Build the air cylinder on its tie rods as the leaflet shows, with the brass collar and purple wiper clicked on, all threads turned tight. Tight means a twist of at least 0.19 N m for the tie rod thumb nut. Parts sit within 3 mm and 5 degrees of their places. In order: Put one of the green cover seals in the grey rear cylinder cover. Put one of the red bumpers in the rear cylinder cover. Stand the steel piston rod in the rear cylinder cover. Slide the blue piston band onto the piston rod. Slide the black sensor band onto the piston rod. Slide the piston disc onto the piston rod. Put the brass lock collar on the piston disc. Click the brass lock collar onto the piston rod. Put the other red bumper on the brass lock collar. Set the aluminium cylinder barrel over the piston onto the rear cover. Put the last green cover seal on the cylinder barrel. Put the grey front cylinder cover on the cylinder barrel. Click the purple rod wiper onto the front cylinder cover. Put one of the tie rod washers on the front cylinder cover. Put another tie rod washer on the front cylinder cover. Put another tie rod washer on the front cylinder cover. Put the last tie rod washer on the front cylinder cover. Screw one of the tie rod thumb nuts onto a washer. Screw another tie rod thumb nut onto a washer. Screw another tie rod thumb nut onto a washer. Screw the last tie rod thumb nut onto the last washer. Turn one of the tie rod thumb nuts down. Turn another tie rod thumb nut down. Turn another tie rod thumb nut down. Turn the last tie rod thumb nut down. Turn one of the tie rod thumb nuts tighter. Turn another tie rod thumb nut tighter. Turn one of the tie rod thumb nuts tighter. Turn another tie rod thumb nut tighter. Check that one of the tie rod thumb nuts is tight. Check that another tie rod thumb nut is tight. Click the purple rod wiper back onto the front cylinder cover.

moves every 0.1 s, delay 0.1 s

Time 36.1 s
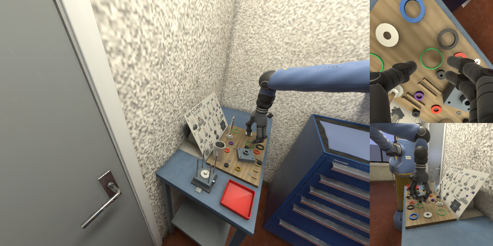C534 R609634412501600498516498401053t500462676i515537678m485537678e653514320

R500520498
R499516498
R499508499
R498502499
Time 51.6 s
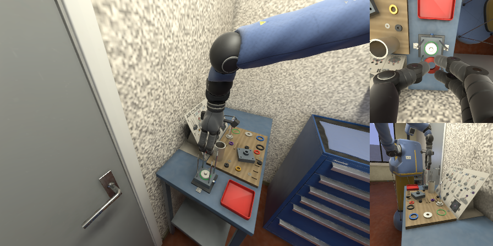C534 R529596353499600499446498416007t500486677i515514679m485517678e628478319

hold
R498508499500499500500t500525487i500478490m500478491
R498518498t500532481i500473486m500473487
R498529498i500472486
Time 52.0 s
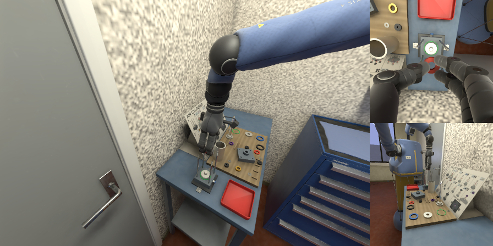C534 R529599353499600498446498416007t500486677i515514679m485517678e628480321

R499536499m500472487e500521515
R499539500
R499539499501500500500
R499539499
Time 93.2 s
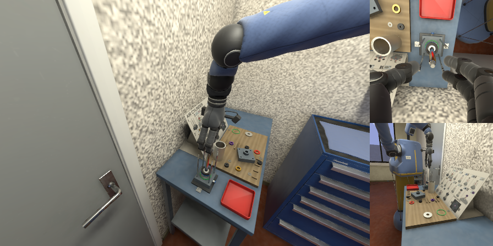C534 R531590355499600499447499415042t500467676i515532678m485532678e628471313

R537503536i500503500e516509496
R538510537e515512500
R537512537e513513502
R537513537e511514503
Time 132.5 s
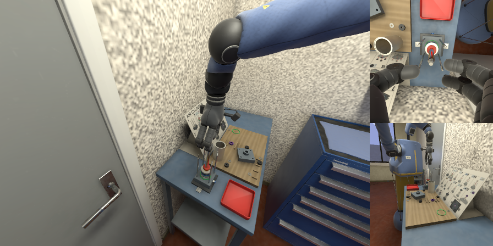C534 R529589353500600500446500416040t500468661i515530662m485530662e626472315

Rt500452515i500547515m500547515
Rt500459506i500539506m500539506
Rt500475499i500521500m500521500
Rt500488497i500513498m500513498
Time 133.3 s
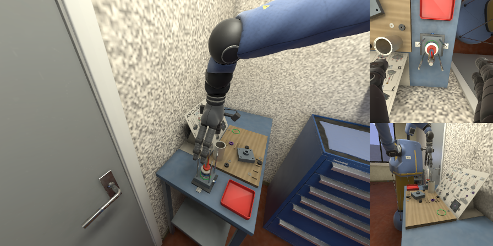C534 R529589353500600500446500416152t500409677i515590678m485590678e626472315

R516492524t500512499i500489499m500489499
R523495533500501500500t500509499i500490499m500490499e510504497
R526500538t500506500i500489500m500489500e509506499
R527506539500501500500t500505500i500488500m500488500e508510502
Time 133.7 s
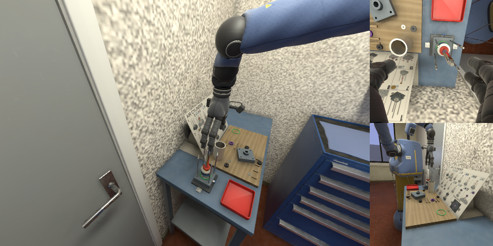C534 R537587365500600500446500416127t500424676i515574678m485574678e629473314

R526514537501502499500t500506500i500488500m500488500e507514507
R524522534t500507500i500488500m500488500e506518511
R519531528501501499500t500508500i500488500m500488500e506521513
R514539520501501500500t500508500i500488500m500488500e505525515
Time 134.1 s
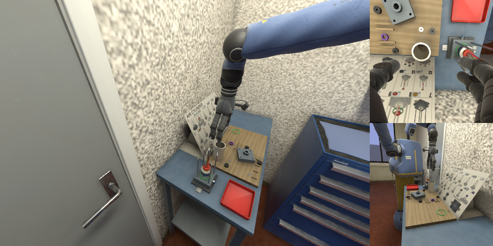C534 R549597382500600499444499417102t500433677i515557678m485557678e632481317

R508539512t500509500i500495500m500495500e505524514
R503533505t500509500i500495500m500495500
R499521501501501500500t500510500
R498509499t500504500i500499500m500499500
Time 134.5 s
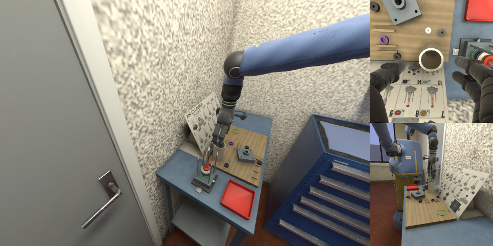C534 R552611385500600499443499418083t500444677i515549678m485550678e633488322

Rt500507500i500492500m500492500
Rt500503500i500499500m500499500
Rt500507499i500495499m500495499
R499506500t500501500i500503500m500503500
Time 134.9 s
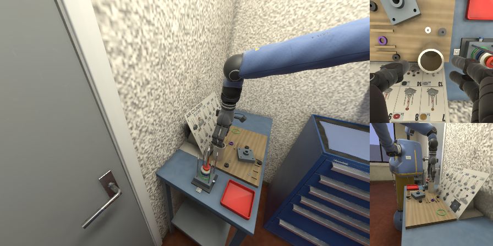C534 R552611385500600500443500418073t500450677i515546678m485546678e634489322

R499517501
R499524501500500499500
R499521500
R499514499
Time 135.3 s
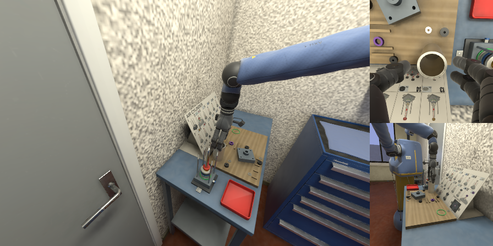C534 R552620386500600500443500418076t500450677i515548678m485548678e633494326

Re501503501
hold
hold
Rt500508500i500492500m500492500
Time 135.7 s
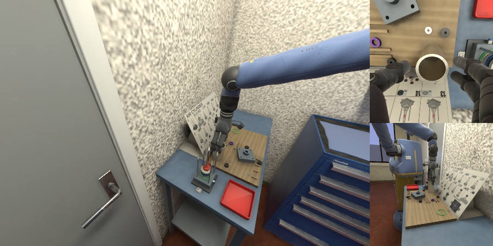C534 R552622386500600500443500418076t500450677i515548678m485548678e633494326

R499499500t500512500i500488500m500488500
Rt500512500i500488500m500488500
Rt500512500i500489500m500488500
Rt500504499i500498499m500497499
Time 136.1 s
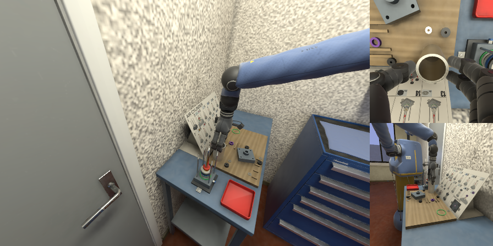C534 R552622386500600500443500418054t500461677i515537678m485538678e633494326

Rt500509497i500494498m500493498
Rt500515495i500489497m500488497
Rt500516495m500487497
Rt500518495i500486497m500484496
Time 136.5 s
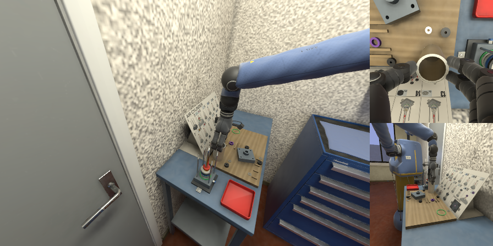C534 R552622386500600500443500418051t500464676i515536678m485537678e633494326

Rt500517496m500484497
hold
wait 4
R499497499
hold
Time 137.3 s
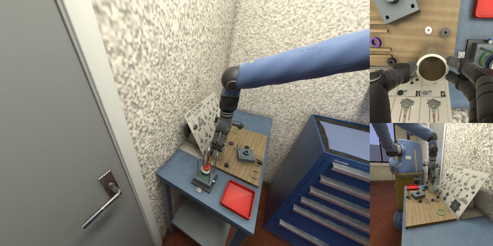C534 R552622386500600500443500418050t500463676i515535678m485537678e633494326

hold
hold
R498493499
R498485499
R498470499
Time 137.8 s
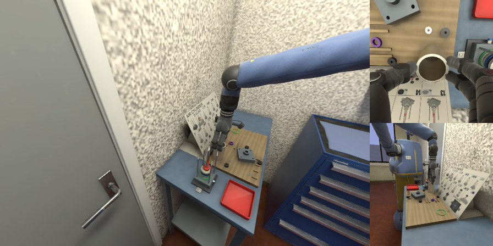C534 R552620386500600500443500418050t500463676i515535678m485537678e633494325

R497455497500499500500e500478486
R496446494e498472483
R493444491500499500500e496471482
R489445487e495472482
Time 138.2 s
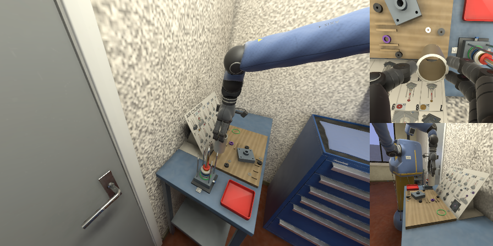C534 R551599384500600501443500418050t500463676i515535678m485537678e633482318

R487447483500499499500e494473482
R484450478e493475483
R481453473499499500500e491473481
R477458468499499500500e485464475
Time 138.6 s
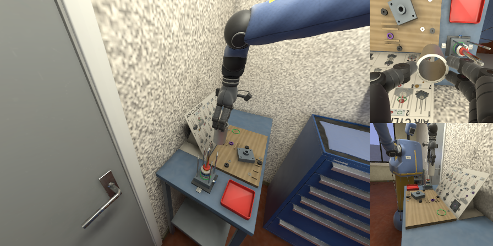C534 R545578375500600501444501417050t500463676i515535678m485537678e630469309

R474463464499499500500e485465475
R471470461499499500500e489476482
R472478460499499500500e494487489
R477491467499499500500e496495496
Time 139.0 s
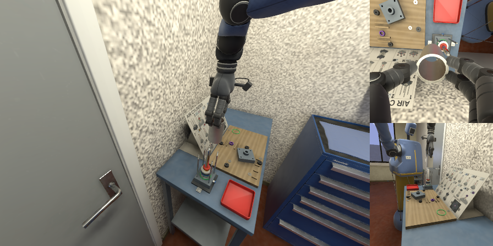C534 R535566362500600501446501416050t500463676i515535678m485537678e626459302

R483501477e498500502
R490504487
R495501495
hold
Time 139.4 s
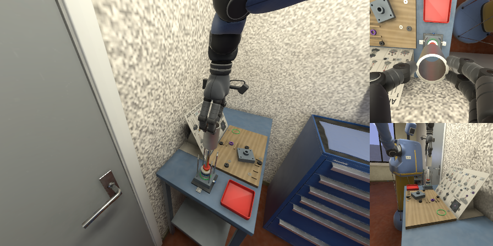C534 R530566353500600500446501416050t500463676i515535678m485537678e624457301

hold
hold
hold
R498499499
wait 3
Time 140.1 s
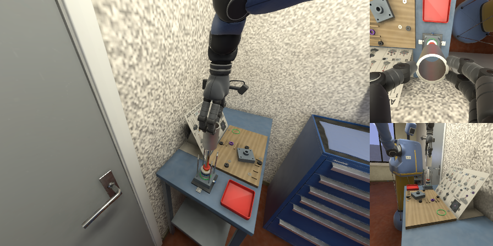C534 R529566353500600500446500416050t500463676i515535678m485537678e624458301

R498507499
R498518500500500501500
R499530500
R499537500e505519517
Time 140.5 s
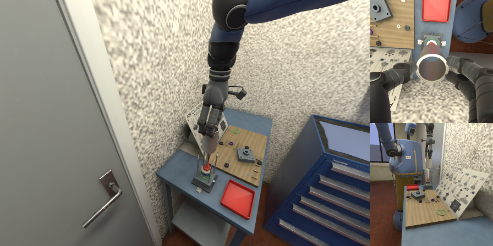C534 R529572354500600500446500416050t500463676i515535678m485537678e625460303

R499541499e503520519
R498541499e503522520
R499541499e503523520
R499540499e503523519
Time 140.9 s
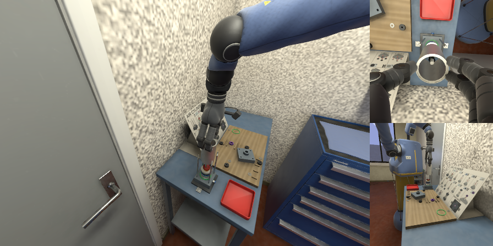C534 R529592354500600500446499416050t500463676i515535678m485537678e625470314

R499532499e502520516
R499523499e502515512
R499511498
R498503498
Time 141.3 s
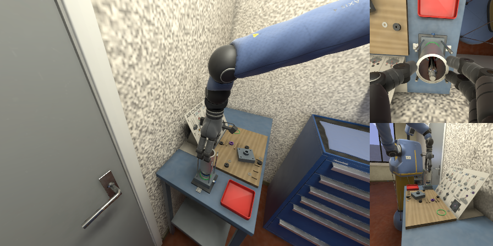C534 R529603353500600500446499416050t500463676i515535678m485537678e625476319

hold
hold
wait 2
R499499499
R500500499
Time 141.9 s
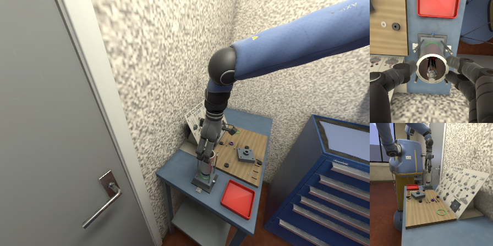C534 R529604354499600500446500416050t500463676i515535678m485537678e625476319

R500501500
R499502500
R498502499
R498502499
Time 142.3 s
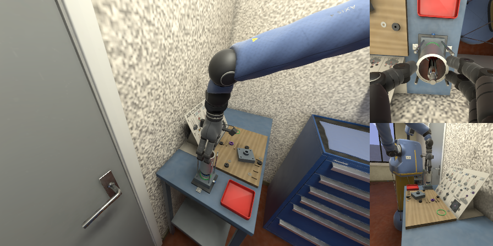C534 R529605354499600500446500416050t500463676i515535678m485537678e625477320

R499501499
hold
hold
hold
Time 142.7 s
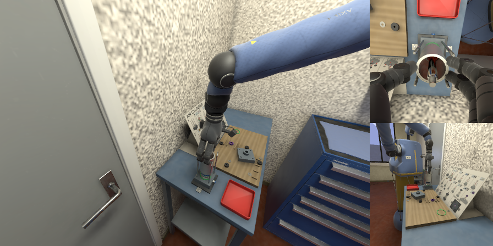C534 R530606354499600500446500416050t500463676i515535678m485537678e625478320

R498502499
R498506499
R499512499
R499515499
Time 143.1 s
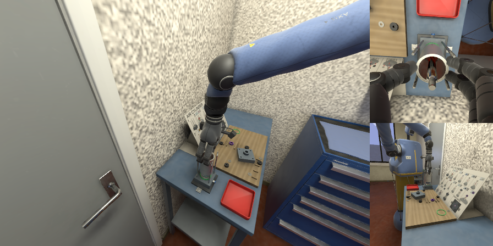C534 R529608354499600500446500416050t500463676i515535678m485537678e625479321

R499514499
R499510500e500507504
R498507499e500505503
R498506498e501505503
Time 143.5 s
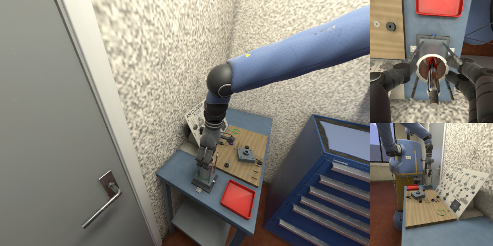C534 R529614354500600500446500416050t500463676i515535678m485537678e624482324

R499503499
hold
hold
hold
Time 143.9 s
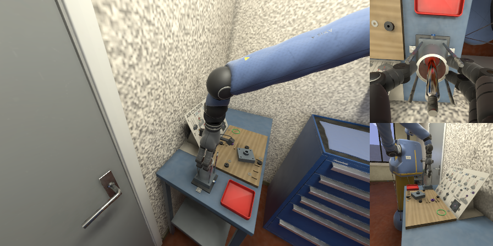C534 R529616354499600500446500416050t500463676i515535678m485537678e624483325

R499500499t500509498i500494499m500492498
Rt500499500i500499500m500499500
Rt500498500i500501500m500501500
Rt500498500i500503500m500503500
Rt500497500i500504500m500504500
Rt500494500i500506500m500506500
Rt500495500i500505500m500504500
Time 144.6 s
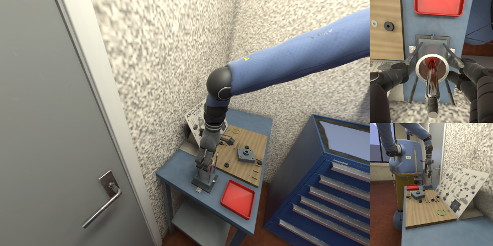C534 R530616354499600500446500416058t500459676i515539678m485540678e624483325

hold
hold
hold
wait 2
R499485499
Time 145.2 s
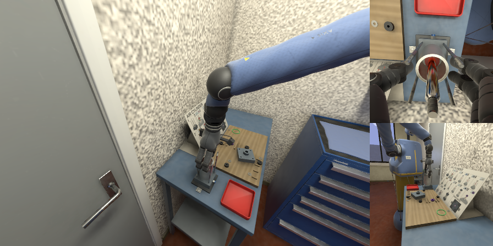C534 R529616354499600500446500416065t500455676i515543678m485543678e624483325

R499470499
R498455499e505477479
R498448500e503473476
R501448504e504474475
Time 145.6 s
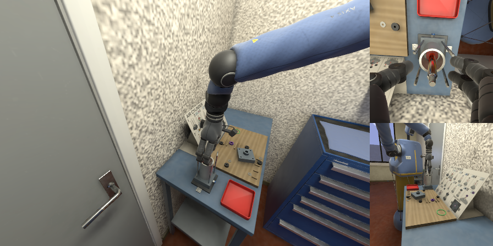C534 R529602353499600500446500416065t500455676i515543678m485543678e625477319

R506455510t500504500i500496500m500496500e505480479
R517476524t500505500i500495500m500495500e508494488
R526496538m500495500e510506499
R531510544t500503500e509513505
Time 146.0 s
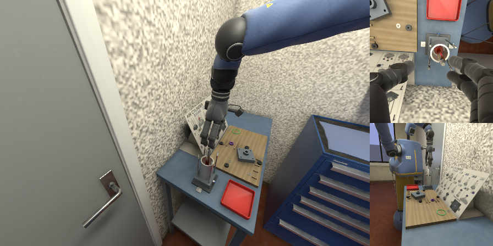C534 R535588361499600500446500416058t500459676i515539678m485540678e628469311

R531513544500499499500t500511498i500492499m500491498e508514507
R530515542t500503500i500497500m500497500e506515509
R529516541t500499500i500500501m500501500e505515510
R529518541t500495501i500503501m500503501e504516511
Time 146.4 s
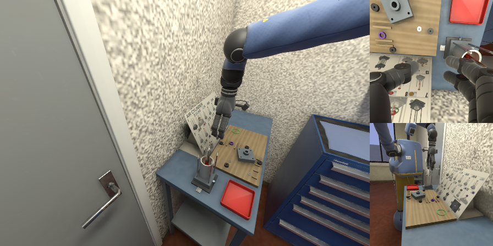C534 R550595382499600499447498415048t500464676i515535678m485535678e630475314

R530519542e502516512
R530519542e500516513
R530520542501500500500e499518515
R529520541e498519516
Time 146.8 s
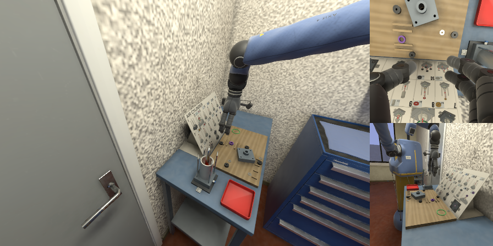C534 R563603399499600498447498415053t500461676i515537678m485537678e630482319

R529520541501499499500e495519517
R529521541e493520518
R529522541e493523520
R529522541e498534522
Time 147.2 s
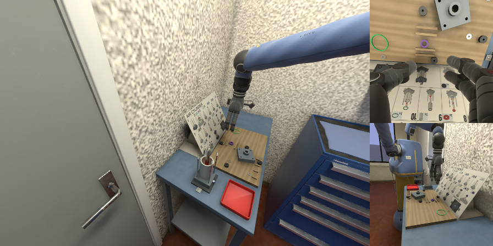C534 R574611415499600498448498415053t500461676i515537678m485537678e628487325

R528522540e497536523
R529524540e490532523
R528524540501500499500e484527523
R526524539e485535524
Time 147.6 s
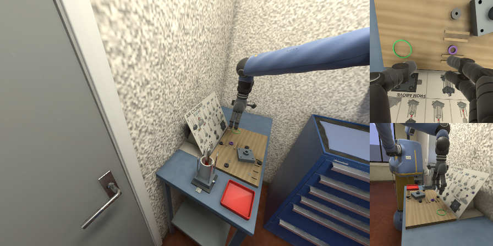C534 R587621432499600498448497415053t500461676i515537678m485537678e626499333

R525524537e486539524
R521523529e487535520
R514519520
R506510509
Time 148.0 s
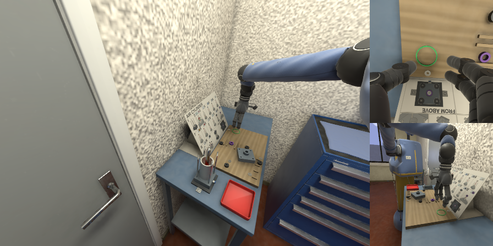C534 R597631446499600498448497415053t500461676i515537678m485537678e620512341

R501502502
R498499499
hold
hold
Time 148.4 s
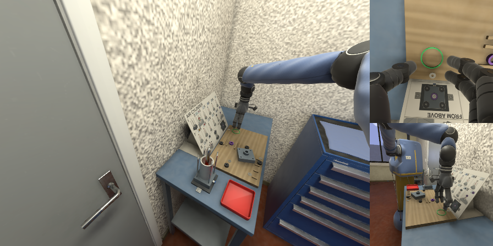C534 R598633448499600499448498415053t500461676i515537678m485537678e619515343

hold
R499507499500499500500
R499514498
R499520498500500500500
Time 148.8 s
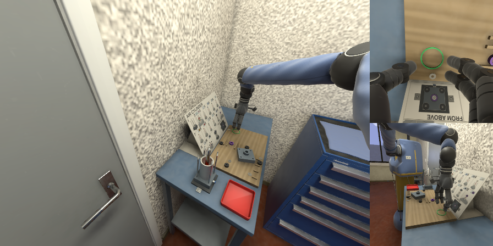C534 R598635448499600498448498414053t500461676i515537678m485537678e619515343

R499519499
R499515498
R499509498
hold
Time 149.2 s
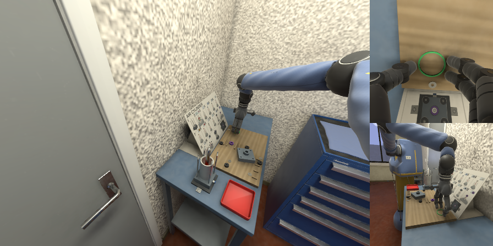C534 R598643447499600498448498415053t500461676i515537678m485537678e620520344

R499499499
Rt500504500i500495500m500496500
Rt500511500i500488500m500488500
Rt500511500i500488500m500488500
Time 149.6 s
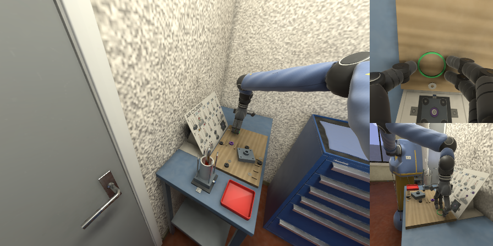C534 R598643447499600499448498415049t500464676i515535678m485535678e620521344

Rt500511500i500487500m500488500
Rt500502499i500498499m500498499
Rt500506498i500495498m500495498
Rt500513495i500491496m500491496
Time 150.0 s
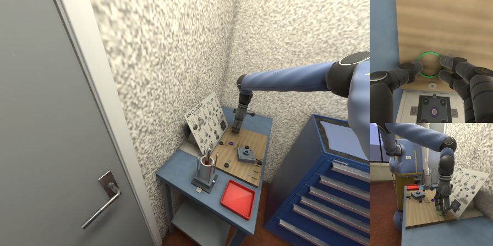C534 R598643447499600499448498415031t500472676i515525678m485525678e620521344

Rt500516494i500488496m500488496
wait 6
R499498499
hold
hold
R499493499
R498487498
R492477490
R484471479
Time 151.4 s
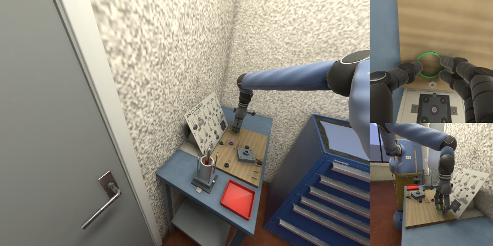C534 R598641447499600499448498415030t500472676i515525678m485525678e620520344

R477469469
R473471462e514477484
R471473460
R470473460
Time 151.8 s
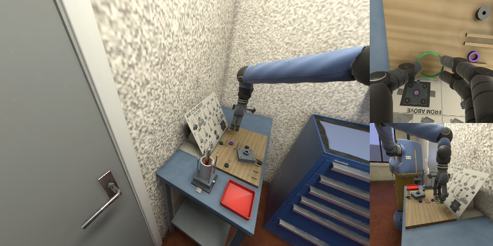C534 R590629436500600500448499415030t500472676i515525678m485525678e627509337

R470474460
R470474459
R470474459e507484487
R469474459499501500500e504483488
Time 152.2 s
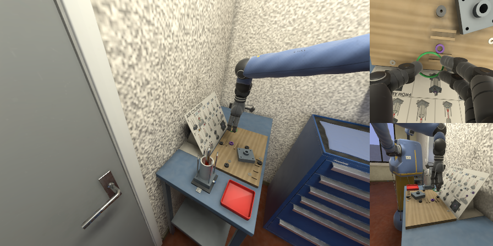C534 R576617417500600500448500415030t500472676i515525678m485525678e634499328

R469475459e504485489
R469475459e503487490
R470475459498500501500e497478488
R470476459e493470485
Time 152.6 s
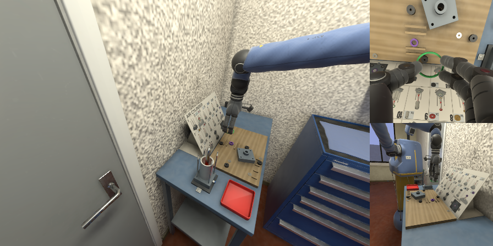C534 R565608402500600500447500415030t500472676i515525678m485525678e636493323

R469476458e494474487
R468476458e497483490
R469477459e497487492
R469478459e496488492
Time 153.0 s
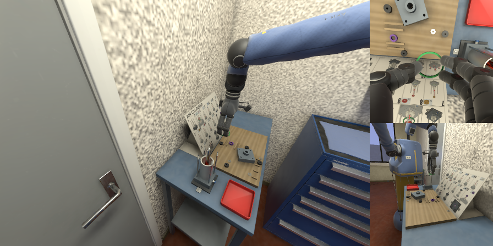C534 R552597383500600500447500415030t500472676i515525678m485525678e633480316

R468479458e495488493
R468480457499501500500e494488495
R467482457e493489496
R468485459e493490497
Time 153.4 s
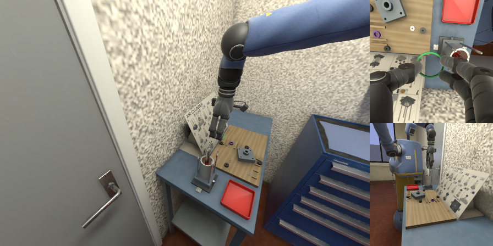C534 R539588366500600500447500415030t500472676i515525678m485525678e630474313

R474494467498500501500e494496501
R482501476
R490503487
hold
